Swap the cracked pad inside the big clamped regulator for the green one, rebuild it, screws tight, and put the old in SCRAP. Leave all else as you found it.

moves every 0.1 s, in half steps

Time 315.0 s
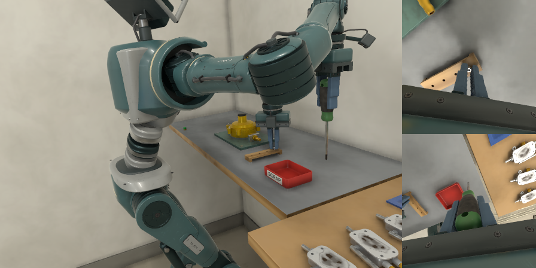C517 R576537418499600498516498401032e535508361 L559586486500600500592500461008e515521546

hold
hold
L500500500500500500510
L500500500500500500507
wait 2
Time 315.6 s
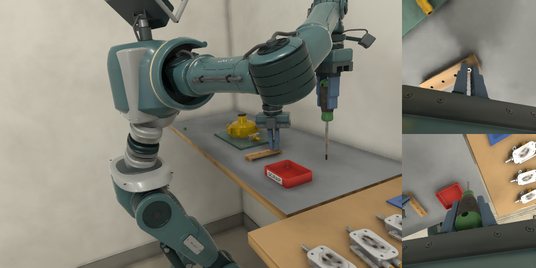C517 R576537418499600498516498401032e535508361 L559587486500600500592500461008e515521546

hold
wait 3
L500498500
L500486503
L497470510500500500505
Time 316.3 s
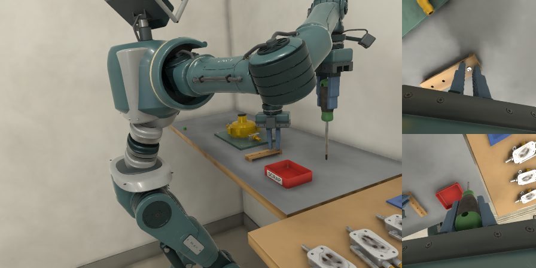C517 R576537418499600498516498401032e535508361 L559585486500600500592500461015e515521546

L493454536
L488442563
L483438588
L480442600e464462590
